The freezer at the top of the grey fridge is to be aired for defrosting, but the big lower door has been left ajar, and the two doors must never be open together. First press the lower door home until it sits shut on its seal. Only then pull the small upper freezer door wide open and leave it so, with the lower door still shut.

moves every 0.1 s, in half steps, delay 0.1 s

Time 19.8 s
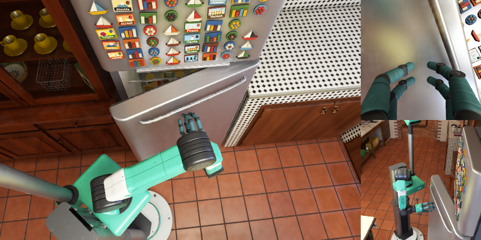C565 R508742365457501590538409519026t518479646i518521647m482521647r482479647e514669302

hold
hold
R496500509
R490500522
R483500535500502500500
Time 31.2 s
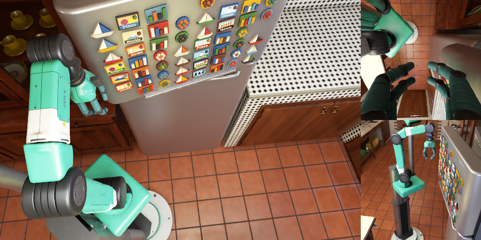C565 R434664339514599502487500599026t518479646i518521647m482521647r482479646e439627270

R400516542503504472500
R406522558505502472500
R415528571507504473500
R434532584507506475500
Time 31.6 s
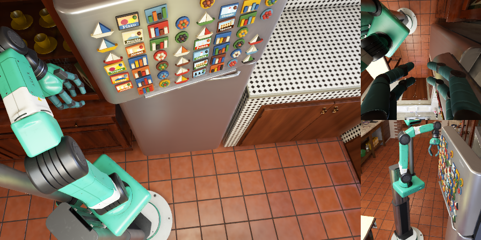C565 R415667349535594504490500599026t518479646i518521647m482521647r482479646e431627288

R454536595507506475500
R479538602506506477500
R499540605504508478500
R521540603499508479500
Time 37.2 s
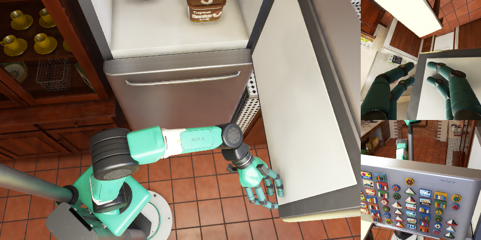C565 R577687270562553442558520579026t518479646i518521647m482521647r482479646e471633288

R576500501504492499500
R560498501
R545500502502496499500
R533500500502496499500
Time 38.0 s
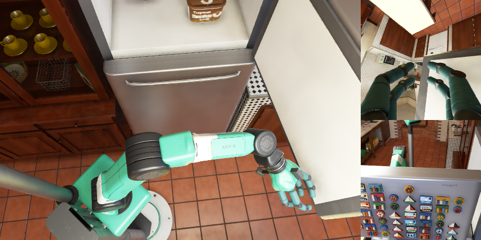C565 R596687270565555447554517583026t518479646i518521647m482521647r482479646e482638289

hold
hold
R490498499
R478498496
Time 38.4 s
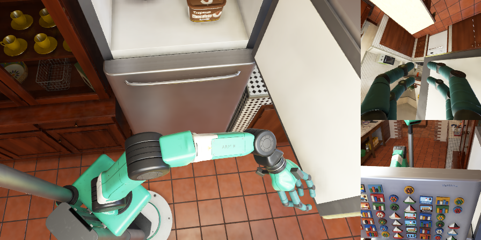C565 R595687270565555447553517583026t518479646i518521647m482521647r482479646e482638288

R456496493
R439494490t500494500i500506500m500507500r500494500
R421492485t500482500i500518500m500518500r500482500
R411492485t500471500i500529500m500529500r500471500
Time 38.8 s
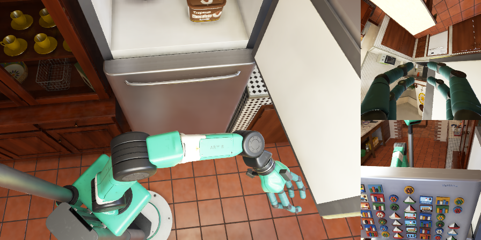C565 R583686268565554447553516583038t518473647i518527647m482527647r482473647e471633286

R413492483t500464500i500536500m500536500r500464500
R427494487t500463500i500536500m500536500r500465500
R451496491i500527499m500527499r500473499
R470498494
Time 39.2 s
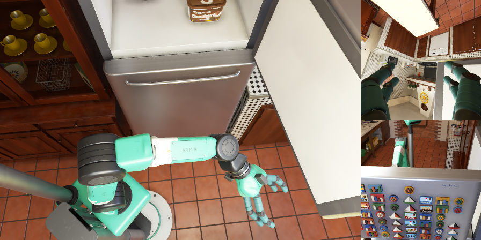C565 R568684265565554447553516583124t518429647i518569648m482569648r482432647e456629284

R486500496
hold
R500500500
hold
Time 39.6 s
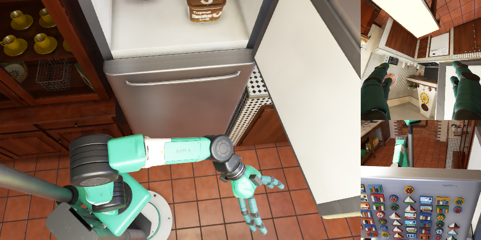C565 R566684265565555447553517583126t518426647i518574647m482574647r482426646e455628283

hold
hold
hold
hold
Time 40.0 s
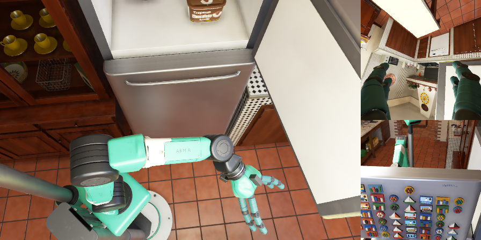C565 R566684265565555447553517583126t518426647i518574647m482574647r482426646e455628283

hold
hold
hold
hold
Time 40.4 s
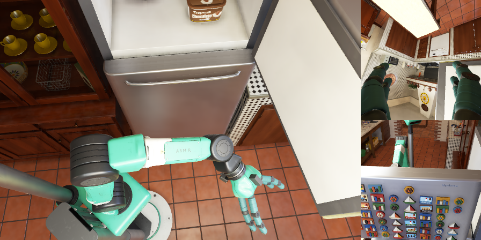C565 R566684265565555447553517583126t518426647i518574647m482574647r482426646e455628283

done
